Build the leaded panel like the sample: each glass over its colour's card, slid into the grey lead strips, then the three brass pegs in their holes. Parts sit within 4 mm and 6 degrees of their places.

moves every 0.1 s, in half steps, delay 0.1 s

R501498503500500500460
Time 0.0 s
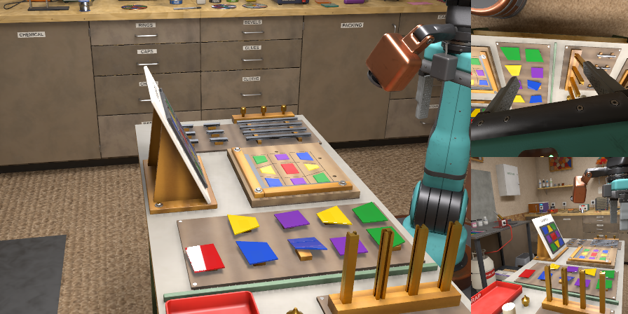C524 R586587465500600500547500412110

R485486503500508500460
R462466503500520500460
R424448503500538500473
R388438501500554500500
R358446502500564500500
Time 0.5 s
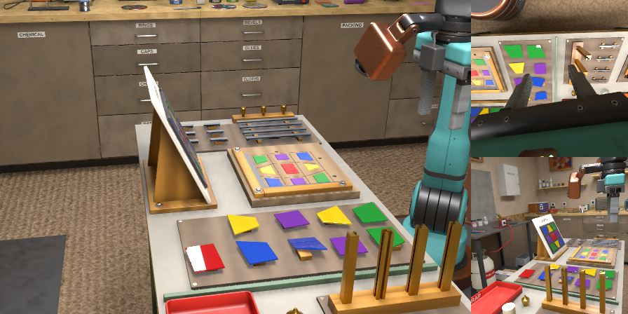C524 R580582465500600500536500407062

R339462501500570500500
R333490502500572500500
R332518501500572502500
R340548502500572502500
R348572503500572502500
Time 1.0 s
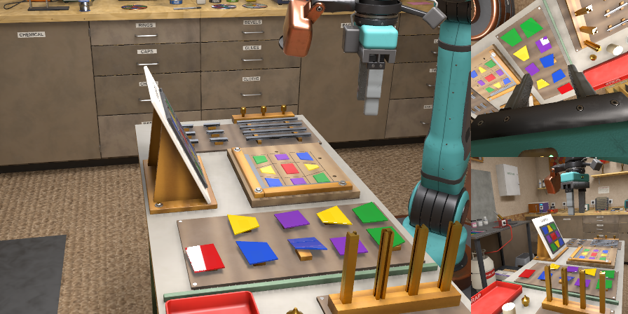C524 R552577465501600500495500400062

R361596504500572502500
R375614504500572502500
R391628503501572502500
R406640502500572500500
R422650502500572500500
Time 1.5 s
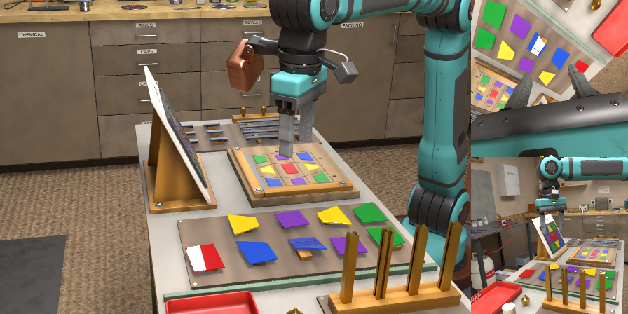C524 R523598465500600500445500417062

R437658502500572500500
R453658502501570501500
R468652503501566501500
R479632504500558500500
R490606505499546502500
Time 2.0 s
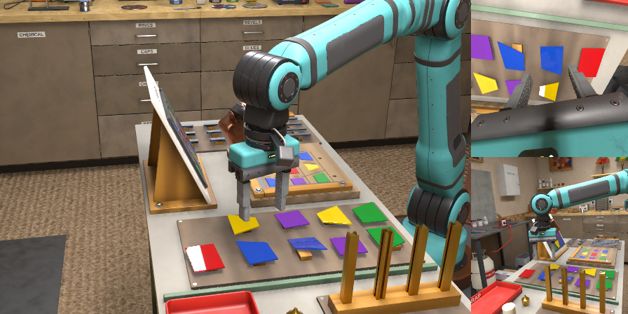C524 R512629464500600500413500451062

R496572504499532502500
R499538502
hold
hold
hold
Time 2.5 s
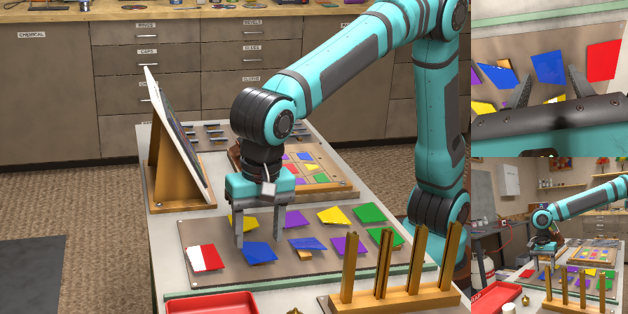C524 R511641465500600500405500468062

hold
hold
hold
R501494504
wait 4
R502514501
R503528499
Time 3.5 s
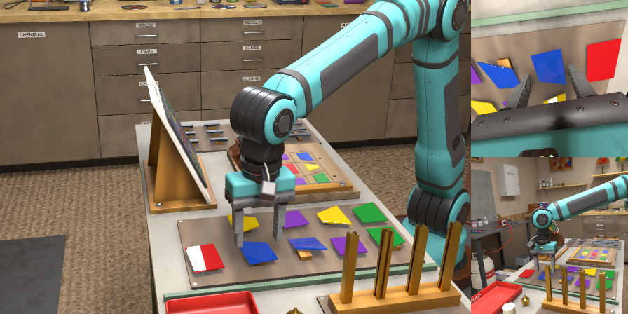C524 R511641465500600500405500468062

R503534499
R503526499
R502514501
R501504503500500500485
hold
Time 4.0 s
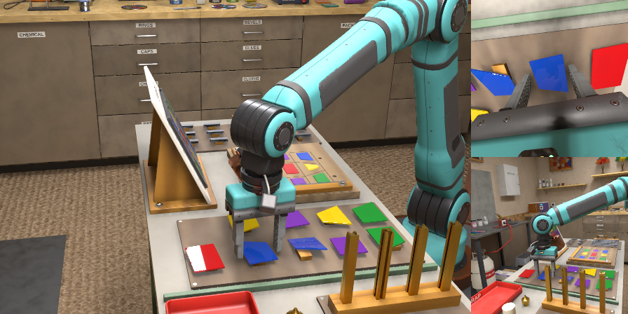C524 R511646464500600500405500468062

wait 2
R499494502
R499486502
R501472504
R505458523
R511448550498502499500
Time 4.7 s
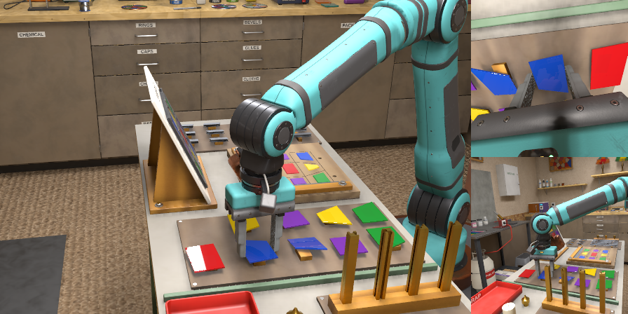C524 R511645464500600500405500468052

R520448591498506499500
R527454625
R532464650500508500500
R534474660502508501500
R534482664503508499500
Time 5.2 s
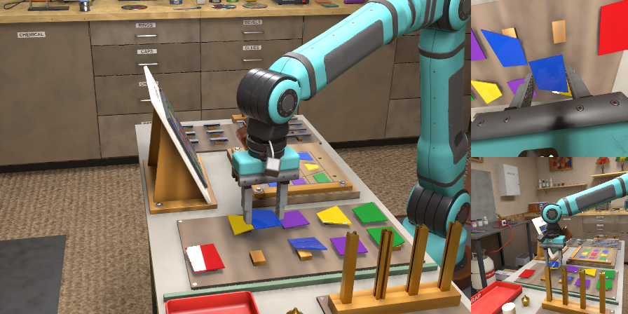C524 R515636481500600499404500470052

R534488663502508499500
R534496664502508499500
R534502663502508501500
R533510656502508501500
R531518644
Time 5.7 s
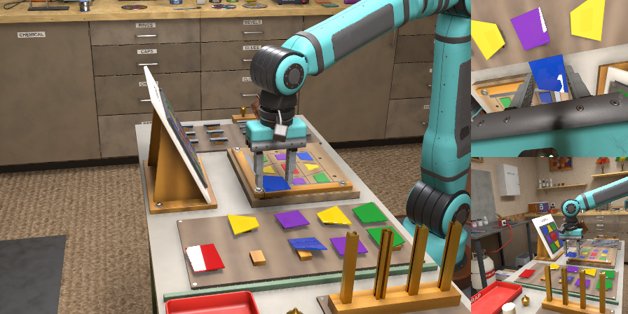C524 R520634509500600500403500475052

R525526615502506500500
R518532582
R510526545
R505516522
hold
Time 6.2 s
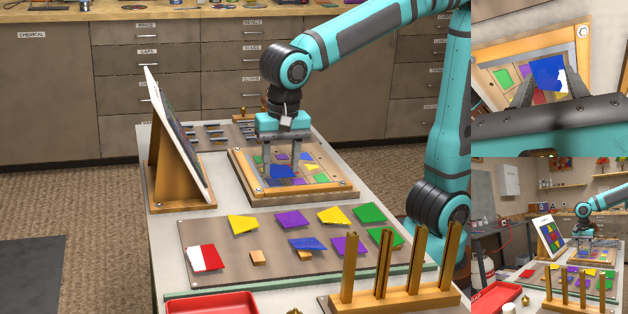C524 R526639533500600500402500479052

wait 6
R502498500
hold
hold
R500512498
R500524498
R500530498498500500500
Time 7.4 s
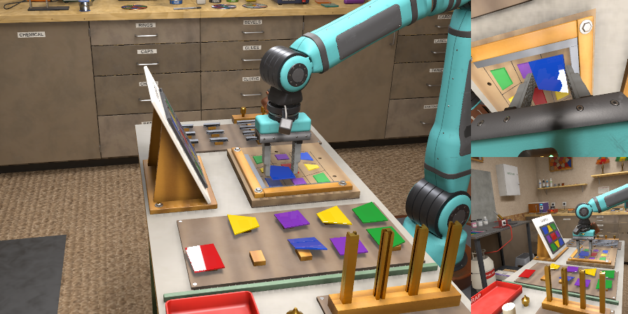C524 R526641534500600500402500479052

R502524500
R502512500
R502504500500500500510
R502500500500500500504
hold
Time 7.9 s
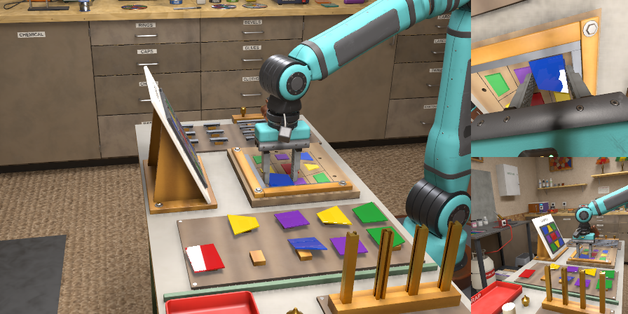C524 R526645534500600500402500479061

hold
hold
R502490502
R505484503
R527484510
R548490516
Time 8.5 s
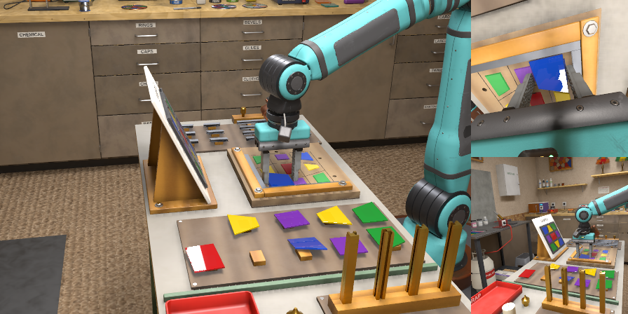C524 R526644534501600500402500479056

R548502516
R531510509
R503510497
R483508484
R476502480
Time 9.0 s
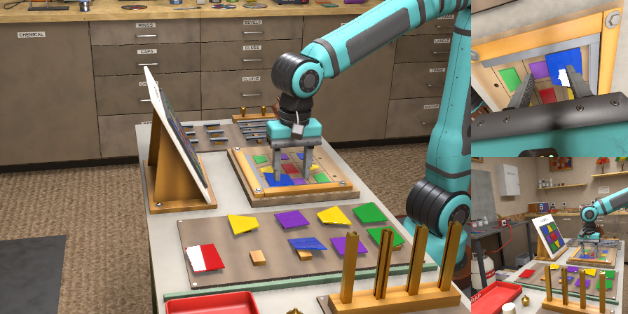C524 R532644536500600500402500479056

R476502480
R483502486
hold
hold
hold
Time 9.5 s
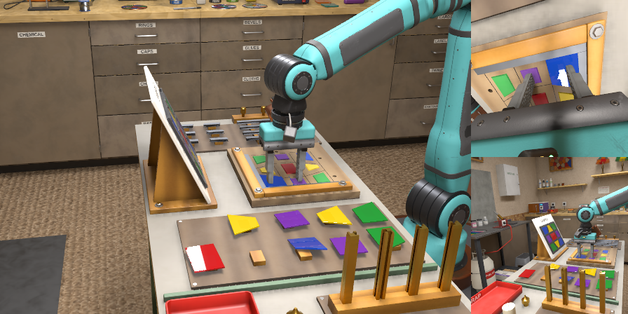C524 R528644533500600500402500480056

hold
R500488498
R500476502500496500465
R490462516500484500500
R479454539500468500500
R462456567500448500500
